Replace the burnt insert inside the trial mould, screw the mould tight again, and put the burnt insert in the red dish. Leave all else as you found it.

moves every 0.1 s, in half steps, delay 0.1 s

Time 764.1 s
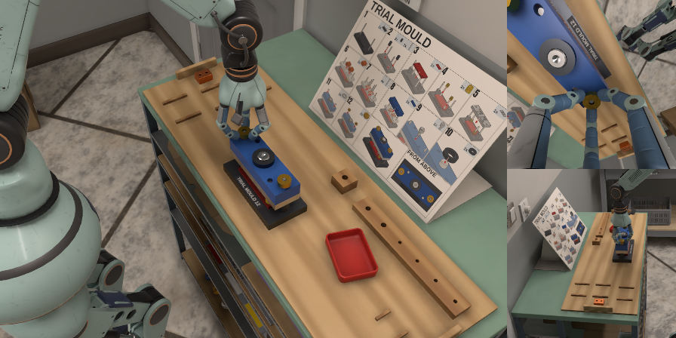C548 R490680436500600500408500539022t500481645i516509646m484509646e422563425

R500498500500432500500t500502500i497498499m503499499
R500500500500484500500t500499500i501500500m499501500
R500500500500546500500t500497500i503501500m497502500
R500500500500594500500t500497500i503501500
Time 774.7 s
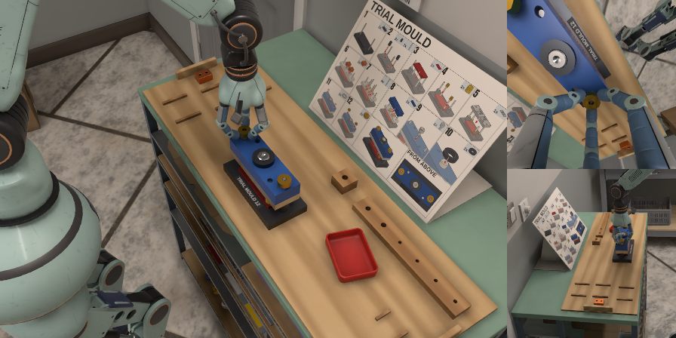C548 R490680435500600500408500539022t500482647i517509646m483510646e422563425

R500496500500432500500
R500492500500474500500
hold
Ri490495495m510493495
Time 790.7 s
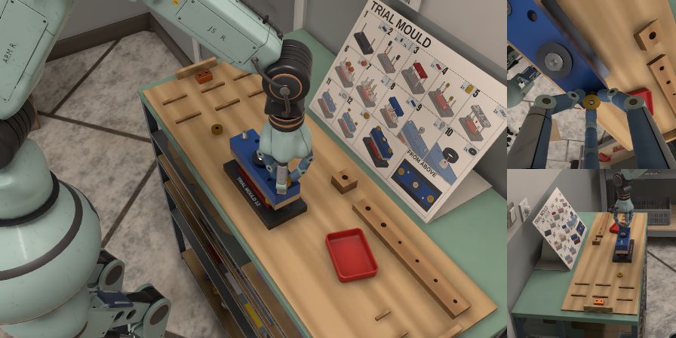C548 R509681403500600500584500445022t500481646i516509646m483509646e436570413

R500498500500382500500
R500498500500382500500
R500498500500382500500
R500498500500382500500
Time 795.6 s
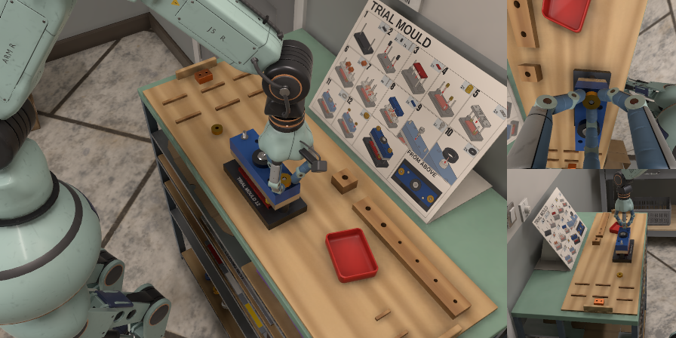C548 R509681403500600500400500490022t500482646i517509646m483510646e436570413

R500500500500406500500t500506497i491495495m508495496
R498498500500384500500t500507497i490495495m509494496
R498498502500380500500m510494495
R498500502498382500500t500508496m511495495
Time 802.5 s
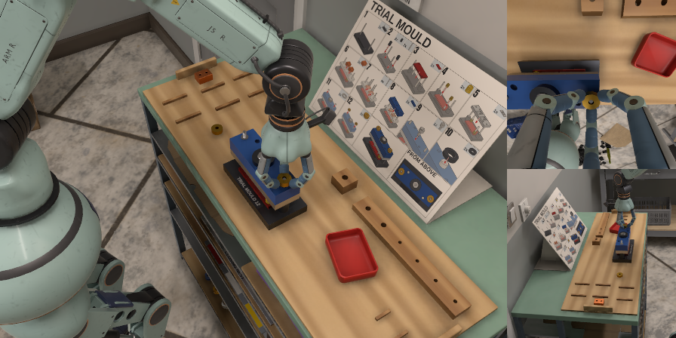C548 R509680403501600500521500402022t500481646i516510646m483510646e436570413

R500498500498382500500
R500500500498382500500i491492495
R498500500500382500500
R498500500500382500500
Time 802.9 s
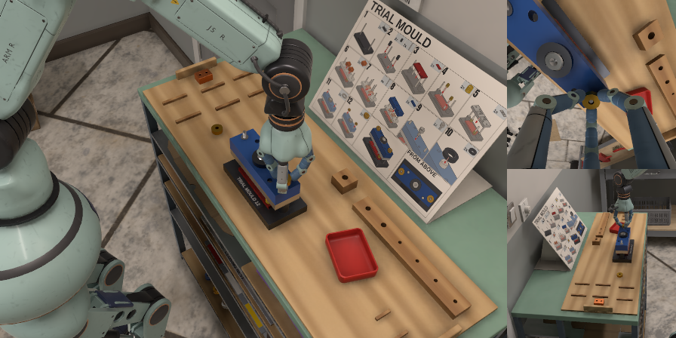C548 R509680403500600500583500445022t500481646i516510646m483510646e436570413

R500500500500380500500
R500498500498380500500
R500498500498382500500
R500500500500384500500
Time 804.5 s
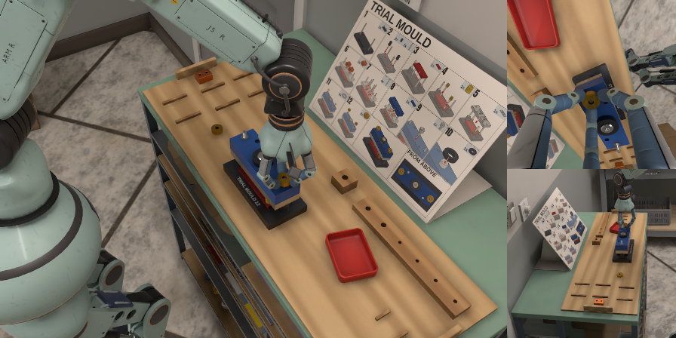C548 R509680403500600500409500542024t500480646i517510647m483510646e436569413

R502500500500594500500t500496500i503502500m497502500
R500500500500614500500
R500500500500616500500i503501500
R500500500502618500500i502501500m499500500
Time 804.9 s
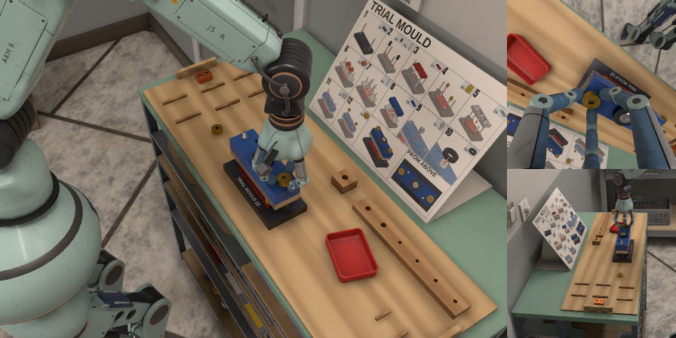C548 R509680403500600500465500594031t500476646i520512647m480512646e436569413

R500500500502618500500t500499500m499500500
R500500500500618500500
R500500500500618500500
R500500500502616500500
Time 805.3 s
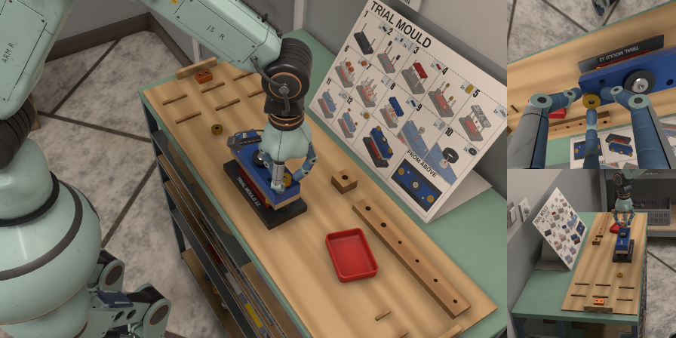C548 R509680403501600500551500586033t500475646i521512647m479512646e436569413

R500500500502616500500
R500500500502616502500
R500500500500616502500
R500500500500618500500
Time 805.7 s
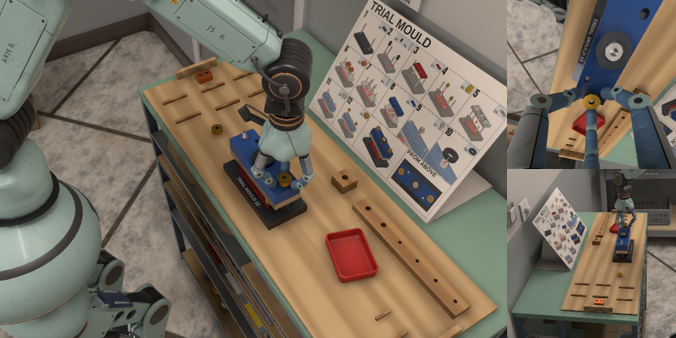C548 R509680403500600500599500515033t500475646i521512647m479512646e436570413

R500500500500616500500
R500500500502620500500
R500500500502618500500
R500500500500618500500
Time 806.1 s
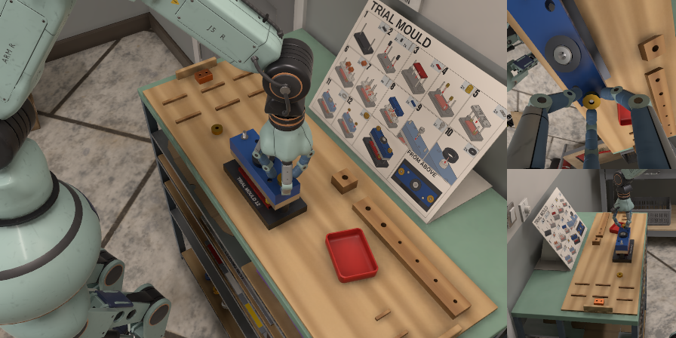C548 R509680403500600501574500433033t500475646i521512647m479512646e436570413

R500500500500610500500t500505500i495497500m504498500
R500500500500570500500
R500500500500526500500t500505500m504498500
R500500500t500505500i495497500m504498500
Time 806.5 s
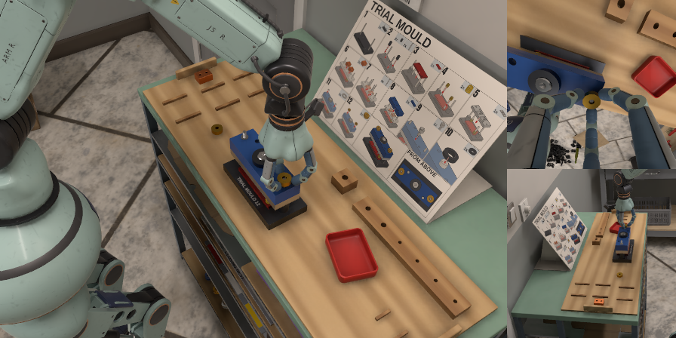C548 R509680403500600500530500404025t500480647i518510647m482511647e436570413

R500500500500500500500t500501500i499499500m500499500
Rt500503498i494497497m505497497
Rt500506497i490495495m509495496
R500500500500492500500i491495495m508495496
R500500500500450500500i492496496
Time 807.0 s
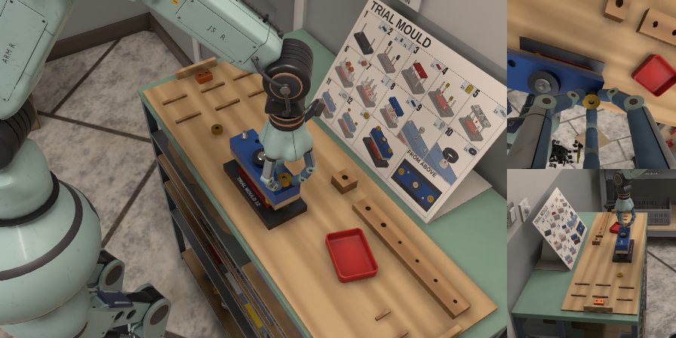C548 R509680403500600500532500405023t500481646i516510647m483510646e436570413

R500500500500406500500t500505498m507496497
R498500500500386500500i493494496m508496496
R498500500500384500500t500507497i492493496m509496496
R500500500500382500500i491493495m510495495
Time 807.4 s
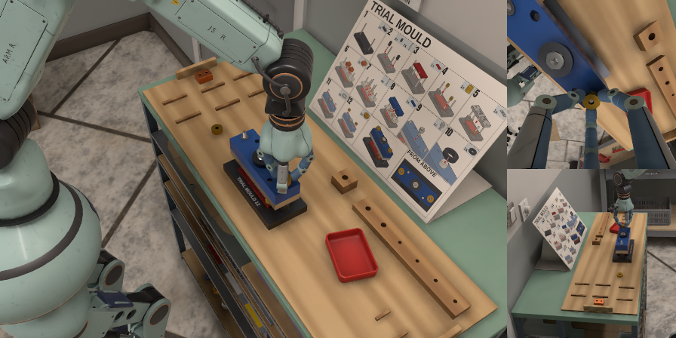C548 R509680403500600500590500456023t500481646i516510647m483510646e436570413

R500500500500382500500t500508496i490492494m511495495
R500498500498382498500
R500498500498384498500t500508497
R500498500500384500500i490493495
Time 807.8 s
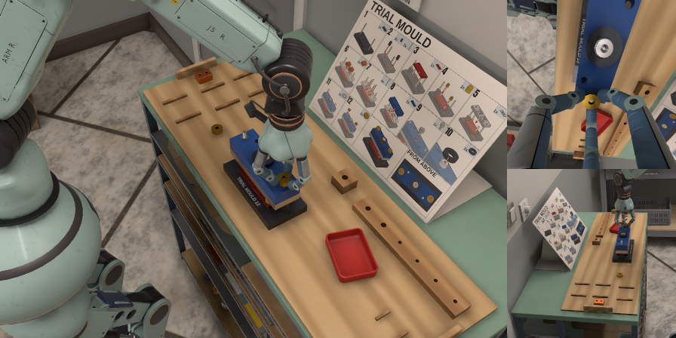C548 R509680403501600500595499531022t500481646i516509646m483510646e436570413

R500500500500382500500
R500500500498380500500
R500498500498382500500
R500500500500382500500
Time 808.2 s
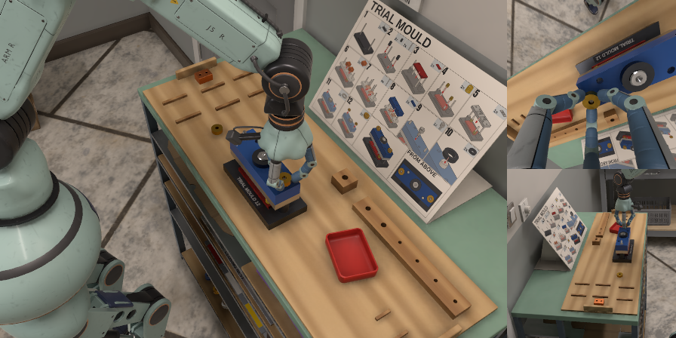C548 R509680403500600500536500593022t500481646i516509646m483510646e436569413

R500500500500382500500
R500500500498380500500
R500500500498382500500
R500500500500382500500
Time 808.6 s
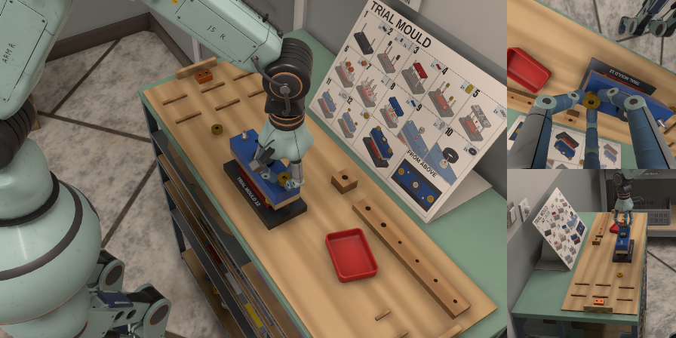C548 R509680403500600500449500586022t500481646i516509646m484510646e436570413

R500498500500390500500
R500494500500430500500
R500492500500476500500
Rt500507497i492494496m508495496
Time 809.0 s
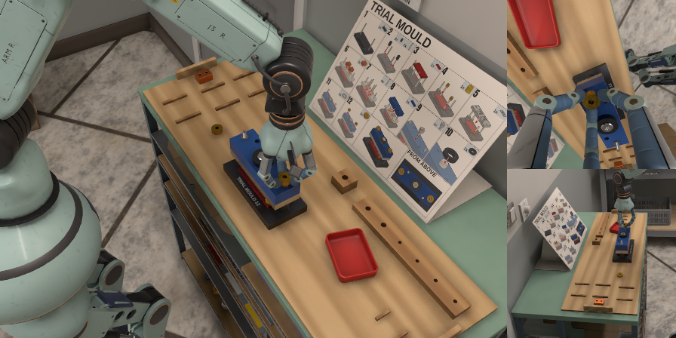C548 R509679403500600500408500538022t500481646i516509646m484510646e436569413

Rt500505498i494495497m506496498
hold
Rm506496497
R498496500
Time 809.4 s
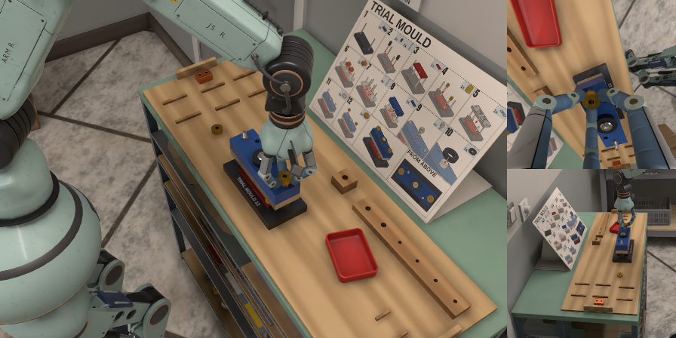C548 R509679403500600500408500539023t500481646i516509646m483510646e436569413

R498482500500502500500
R501470494500508500500
R504476478500518500500
R508494459500530500500
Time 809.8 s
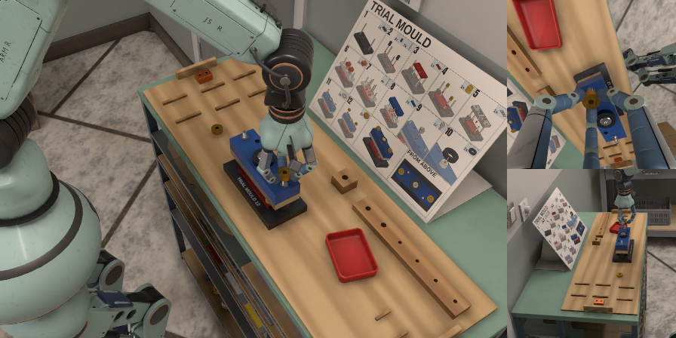C548 R509674401500600500411500545023t500481646i516509646m483510646e434568413

R512518437500544500500
R513536423500556500500
R513550417500564500500
R513556417500566500500
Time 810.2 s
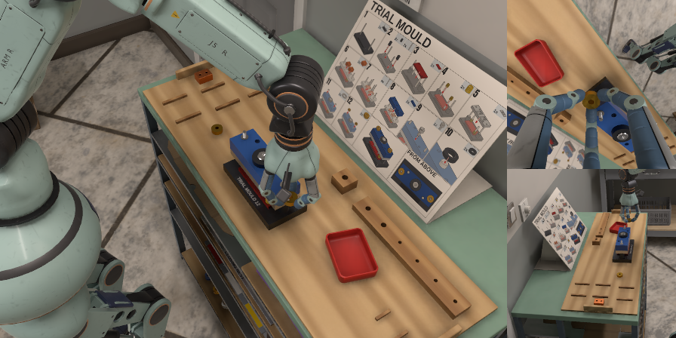C548 R511681385500600501435499576023t500481646i516509646m483510646e440572406

R511560419500564500500t500507497i492494496m508495497
R511560425498562500500t500508496i491494495m509494496
R509554443498550500500t500509496i490493495
R507548462498534498500
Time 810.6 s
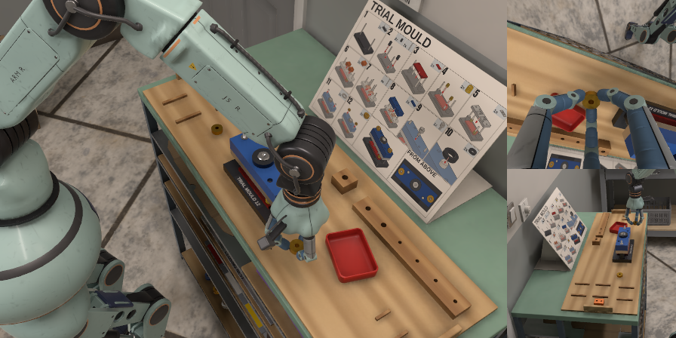C548 R514694369499600501474499597022t500481646i516509646m483510646e448580397

R504546480498518498500
R501544494
R500538500
R500530502t500506497i493495496m507496496
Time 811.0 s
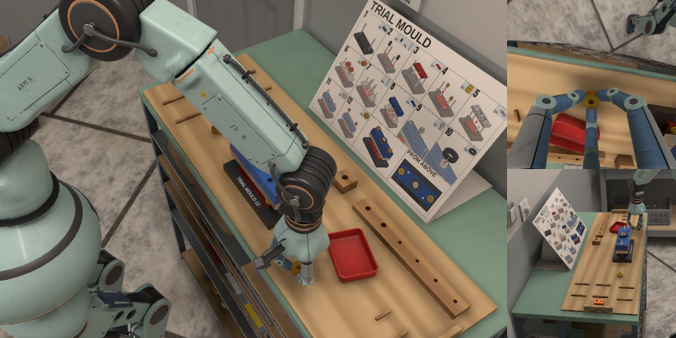C548 R514703367500600500482500598022t500481646i516509646m483510646e452585394

R500518502t500502499i497498499m502498499
Rt500499500i501501500m499501500
Rt500497500i503502500m497502500
Rt500495500i504502500m496503500
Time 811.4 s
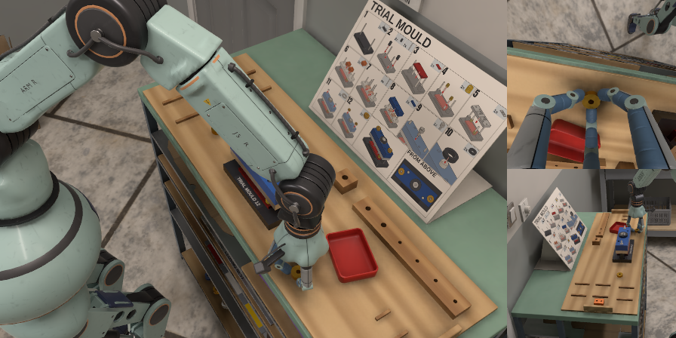C548 R514705367500600500482500598025t500479646i518510647m482510646e453586394

hold
Ri503502500m497501500
hold
Rt500499500m499500500
Ri501501500
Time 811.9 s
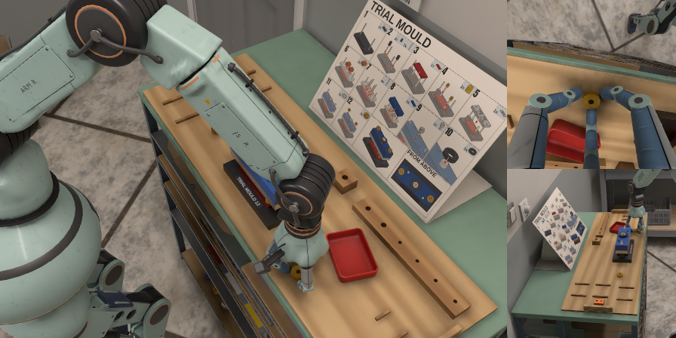C548 R514705367500600500482500598035t500474646i522513647m478512646e453586394

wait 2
R498480500
R498456500500502500500t500494500i506503500m494504500
R497440506500512500500t500482500i516509500m484510500
R496434518502526500500t500471500i525515500m475515500
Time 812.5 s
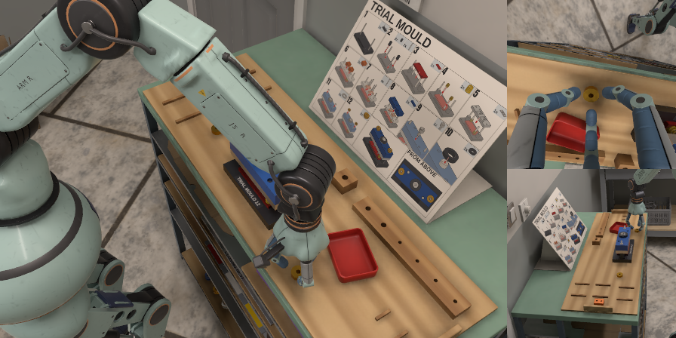C548 R514697367501600500486500599049t500467646i528516647m472516646e449582396

R490432541502540500500t500476500i521513500m478512500
R484436565500552502500
R481444579500556502500
R480452587502556500500
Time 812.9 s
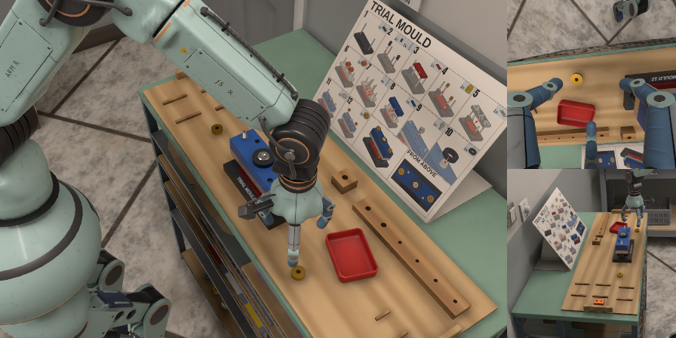C548 R511683380500600500522500598097t500443646i548528647m451528646e441573403

R478462590502556500500
R478468592502558502500
R480474597502558502500
R478480596502556500500
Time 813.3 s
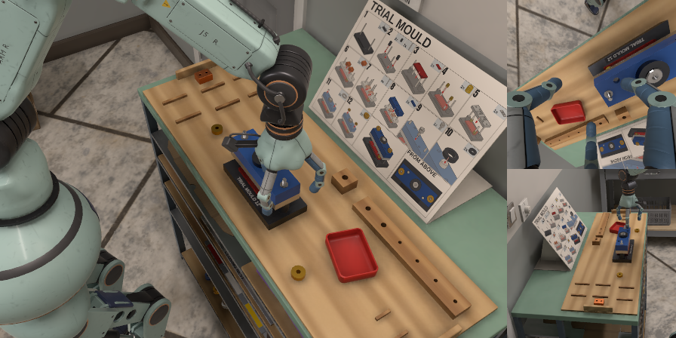C548 R507676400500600500561500579098t500443646i549529647m451528646e433567413

R478488592502554500500
R480494587502550502500
R486506565502536502500
R490514541502522500500
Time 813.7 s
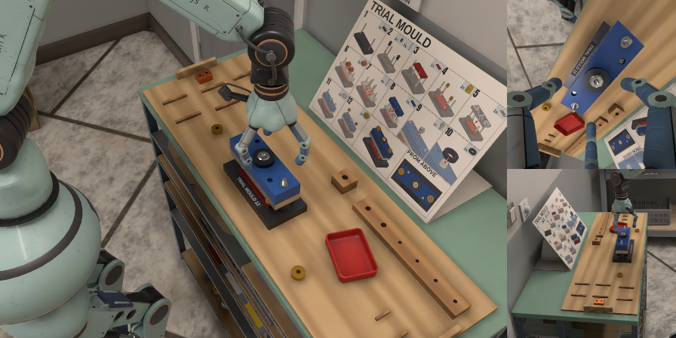C548 R503675418500600500584500554098t500443646i549529647m451528646e429565419

R496512518
R500504504
hold
R500500500500500500500
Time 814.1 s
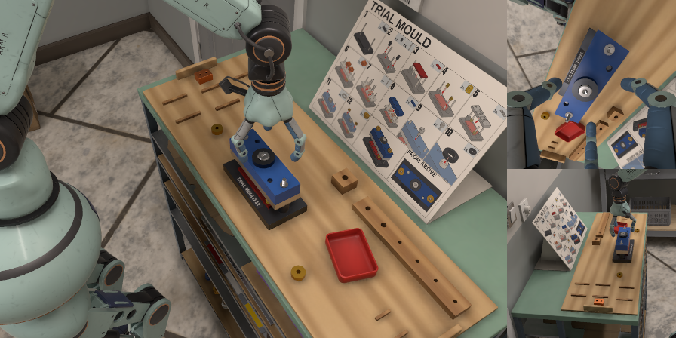C548 R502676421500600500586500550098t500443646i549529647m451528646e429566420

hold
hold
hold
R500518500
R500534500
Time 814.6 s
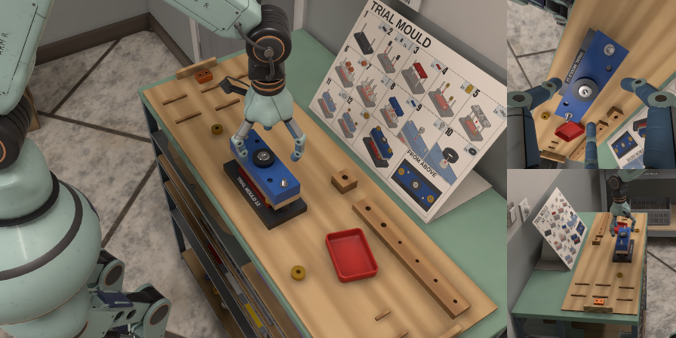C548 R502677421500600500587500550098t500443646i549529647m451528646e429566420

R500542500
R500542500
R500534500
R500524500
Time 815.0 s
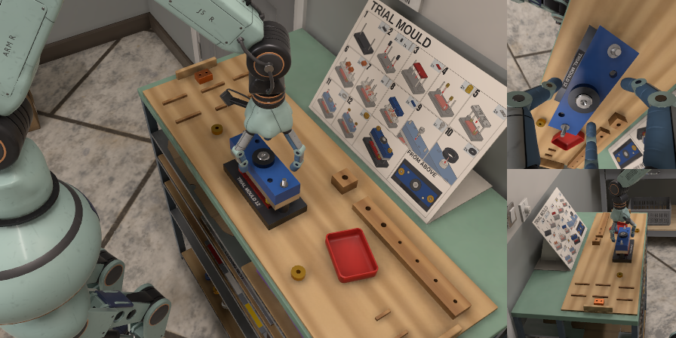C548 R502685421500600500586500550098t500443646i549529647m451528646e433568420

R500514500
hold
hold
Rt500506500i496497500m505498500
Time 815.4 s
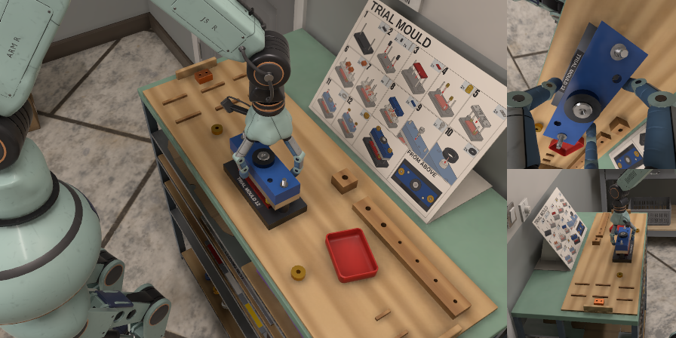C548 R502688421500600500586500550098t500443646i549529647m451528646e435569421

hold
Rt500505500m505498500
Rt500503500i496498500m505497500
Rt500504500i496498500m504497500
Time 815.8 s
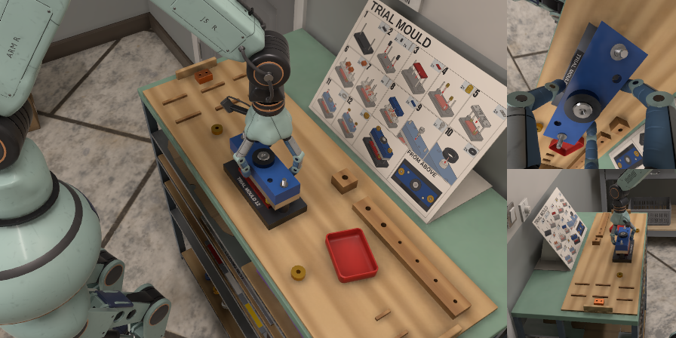C548 R502688421500600500587500550086t500449646i545526647m456526646e435569421

Rt500504500i496498500m504497500
Rt500505500i496498500m504497500
Rt500499500i496497500m504498500
Rt500499500i496497500m499500500
Ri496497500m499500500
Ri496497500
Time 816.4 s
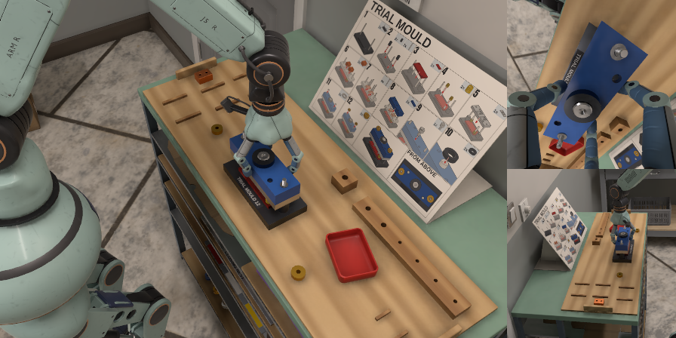C548 R502688421500600500587500550079t500451647i539523647m459524646e435569421

Ri496497500
Ri496497500
Ri496497500
Ri496496499
Ri496496499
Ri496496499
Ri496496500
Rt500505500i495495499m506497500
Rt500517497i481487493m520488495
Rt500528493i469480486m532481488
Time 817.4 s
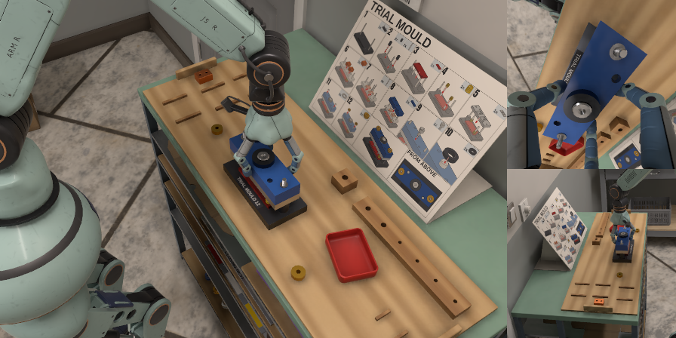C548 R502688421500600500587500550075t500451647i534522647m460523647e435569421

Rt500531491i469477483m530480486
Rt500536489i477476487m522479489
Ri487475490m511479493
Rt500534490i491474491m507478494
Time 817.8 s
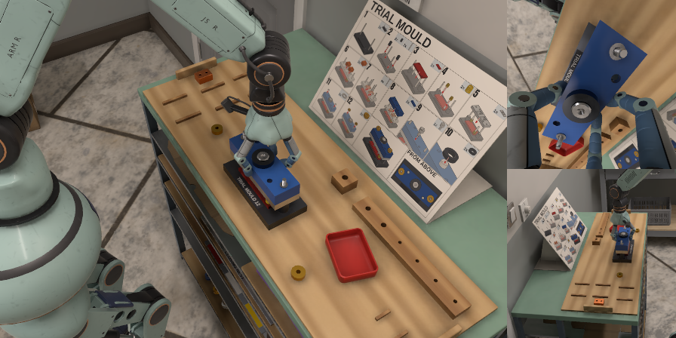C548 R502688421500600500587500550050t500453646i515520642m482520642e435570421

Ri491473491m507477494
Ri492473491m506476494
Ri493473491m505477494
R500498500t500534490i495473491m503477494
R502496500i496473492m501477495
R504494502t500534490i498473492m500477495
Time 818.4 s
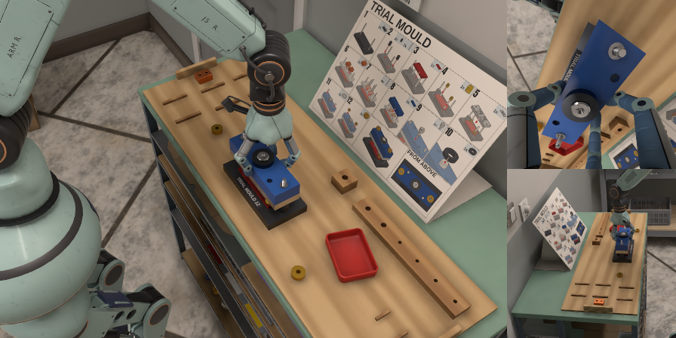C548 R502688421500600500586500550050t500451646i516519643m481519643e435569421

R504490502t500534491i499473493m499477496
R502476500i500473494m498478496
R500460500i500474494m497478496
R498450500
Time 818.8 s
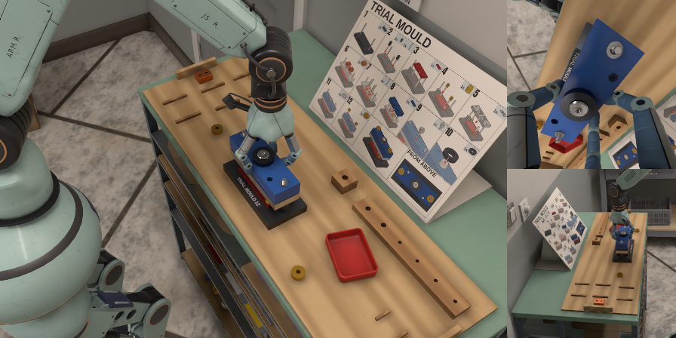C548 R503684421501600500587499550050t500449647i516516643m480516643e433568421

R498442500
R500442500
R500448500
R505462508
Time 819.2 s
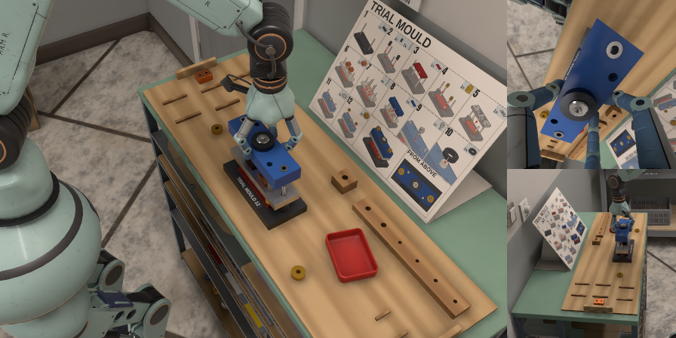C548 R503673421501600500587499550050t500449647i516516643m480516644e428565420

R512476519
R523494536
R530510549i501476494m497479496
R537522559
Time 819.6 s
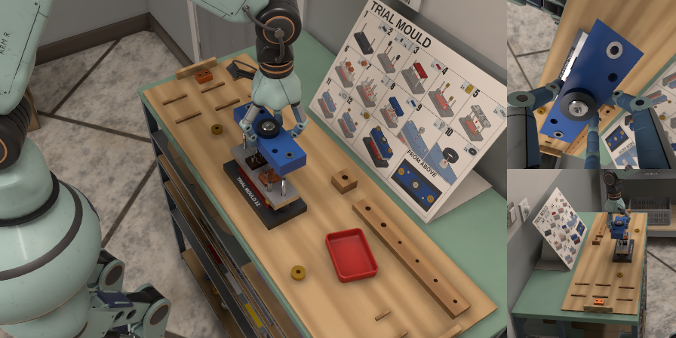C548 R508672428500600500587500550050t500449647i515516643m480516644e431567422

R540528566
R540534566
R539538564
R537542561
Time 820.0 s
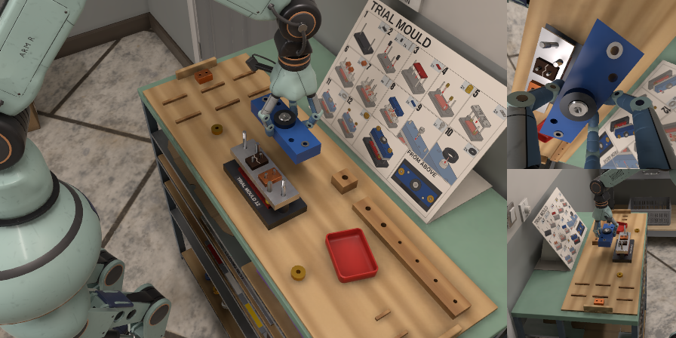C548 R517680442500600500587500550050t500449647i515516643m480516644e441576428

R535548557
R530556547
R521560534
R510556519
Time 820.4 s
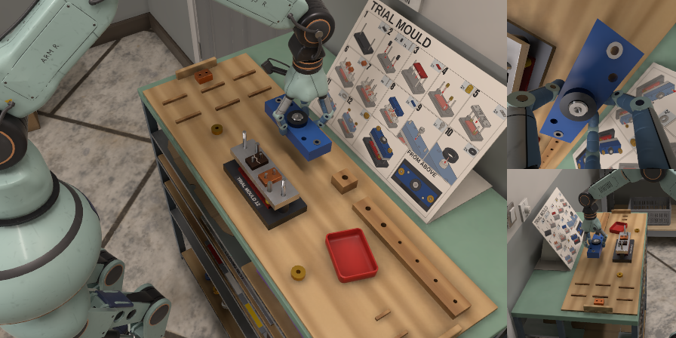C548 R523693453500600500587500550050t500449647i515516643m480516644e450587434

R503546506
R500534500
R500524498
R500516498
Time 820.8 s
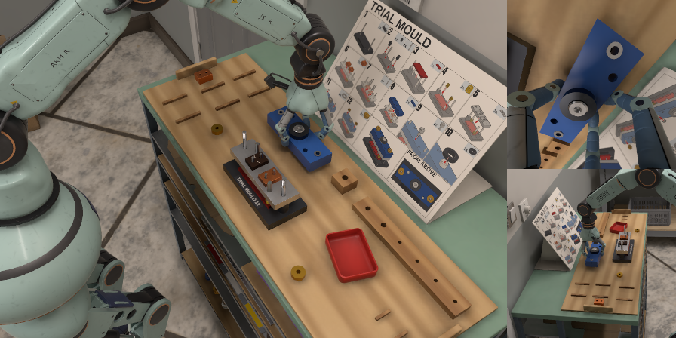C548 R524702454500600500587500550050t500449647i515516643m480516644e452591435

R498518498t500528494i500483496m500487497
R498512500t500510499i499496499m500496499
Rt500499500i501500500m499500500
Rt500497500i503501500m497501500
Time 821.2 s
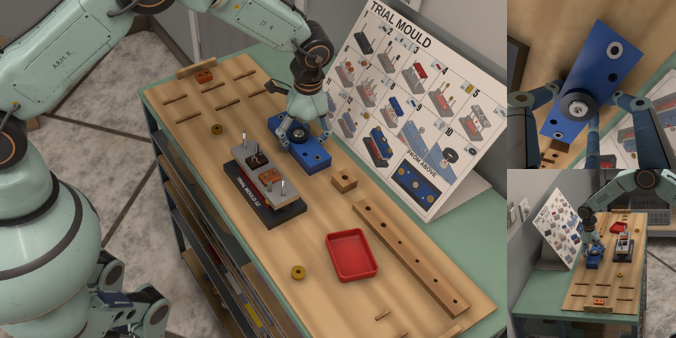C548 R524705454500600500586500550052t500447646i515517643m480517643e454593436

Rt500495500i505502500m495502500
Rt500485500i530513502m473512502
Rt500487500i537516502m468514502
Rt500496500i527509502m478509502
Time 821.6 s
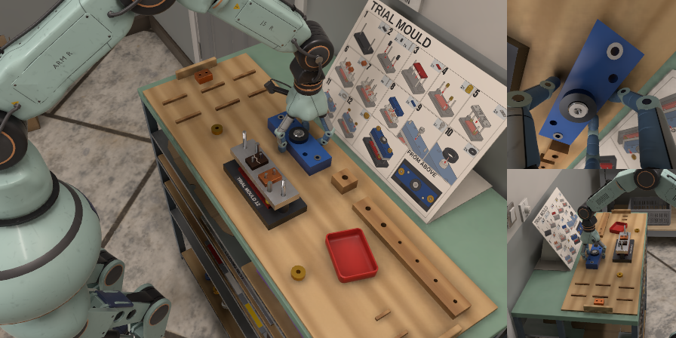C548 R524705454500600500586500550092t500434647i538527646m459526646e454593436

Rt500506500i510501500m493502500
Rt500509500
Rt500508500
hold
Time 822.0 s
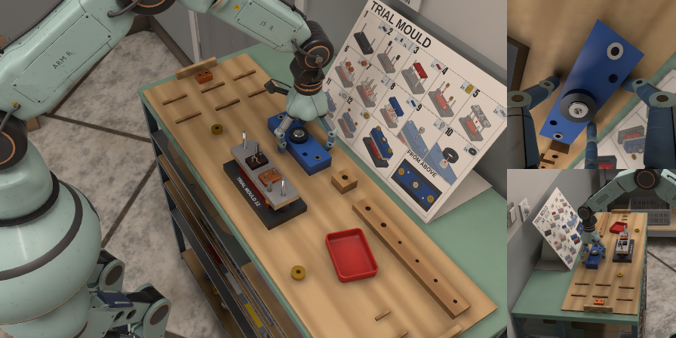C548 R524705454500600500587500550099t500442647i549529646m451528646e454593436

hold
R500484500
R498466500
R492452503
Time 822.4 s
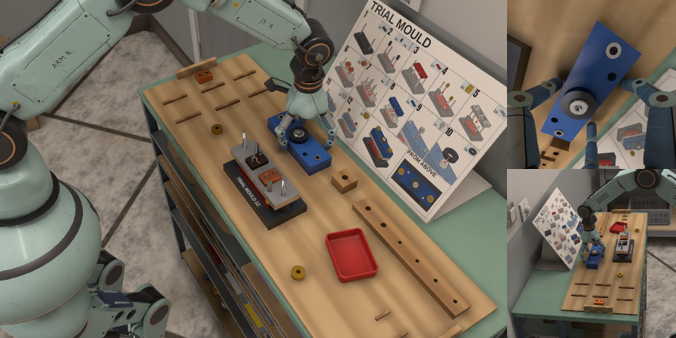C548 R524702454500600500586500550097t500444647i549529646m451528646e452591435

R485446509
R479454512
R477468512
R485484509
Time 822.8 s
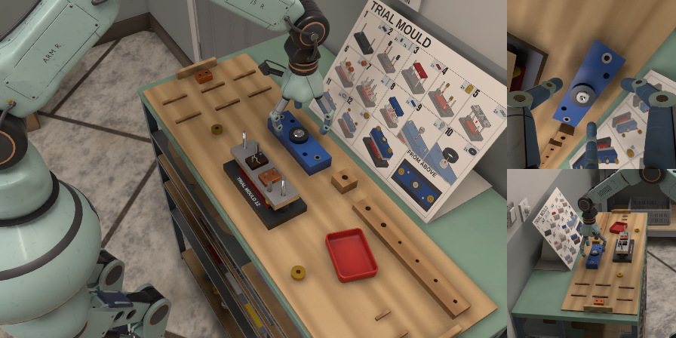C548 R520693456501600500586499550097t500444647i549529646m451528646e448586435

R494496503
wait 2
Rt500499500i501500501m499500501
Rt500492502i506503502m494503502
Rt500483502i514508502m486508502
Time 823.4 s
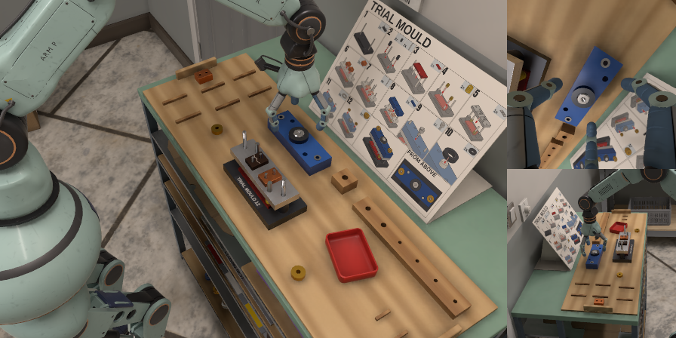C548 R519691456500600500587500550102t500441647i551530647m449529647e446584435

Rt500479500i518510500m482511500
Rt500483498i515509498m485509498
hold
Ri504502499m496502499
